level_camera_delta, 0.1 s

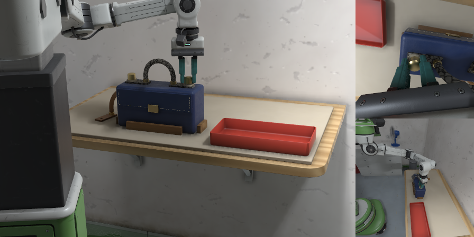R 21 420 1616, 0 100 0, -100 0 4, 24. Base. Camera 595, -1 32 95, 100 3 0

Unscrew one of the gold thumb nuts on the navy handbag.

R500499500499441500476 B500500500
